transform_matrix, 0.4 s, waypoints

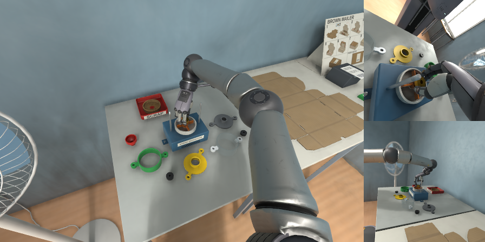R 530 -212 100, 1 -1 -100, -68 73 -1, 20, tips 12 23 104, 19 55 105, 5 55 105, -8 34 52. Base. Head -22 48. Camera 125 -31 580, 62 -26 -74, -38 -92 0
matrix: -0.733 -0.680 0.005 0.530 -0.680 0.733 -0.010 -0.212 0.003 -0.011 -1.000 0.100; gripper: 0.020; thumb: 0.012 0.023 0.104; index: 0.019 0.055 0.105; middle: 0.005 0.055 0.105; ring: -0.008 0.034 0.052
base: 0.000 0.000 0.000
head: -0.390 0.832

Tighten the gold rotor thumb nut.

matrix: -0.976 0.216 0.003 0.530 0.216 0.976 -0.010 -0.212 -0.005 -0.009 -1.000 0.101; gripper: 0.005; thumb: 0.014 0.042 0.098; index: 0.018 0.044 0.102; middle: 0.005 0.045 0.101; ring: -0.008 0.034 0.050
head: -0.388 0.832
